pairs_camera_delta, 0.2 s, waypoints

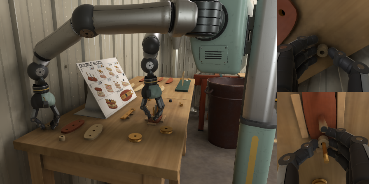R 68 107 913, 8 97 22, 95 -1 -32, 17, tips 0 -17 145, 23 13 146, 0 17 147, -23 13 146. L -389 142 846, 4 96 27, -88 16 -44, 19, tips 0 18 144, 23 -17 146, 0 -18 146, -23 -17 146. Base. Camera 361, 0 -97 -24

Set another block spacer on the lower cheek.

R: position x=+0 y=+5 z=+2 rotation rx=+0.0 ry=+0.0 rz=+0.1 grip=-15 thumb thumb_x=+0 thumb_y=+5 thumb_z=-2 index index_x=+0 index_y=+0 index_z=+0 middle middle_x=+0 middle_y=-7 middle_z=-2 ring ring_x=+0 ring_y=+0 ring_z=+0 | L: position x=+0 y=+0 z=+0 rotation rx=+0.0 ry=+0.0 rz=+0.0 grip=-16 thumb thumb_x=+0 thumb_y=-4 thumb_z=-1 index index_x=+0 index_y=+2 index_z=+0 middle middle_x=+0 middle_y=+2 middle_z=-1 ring ring_x=+0 ring_y=+2 ring_z=+0 | base forward=+0 left=+0 turn_left=+0.0
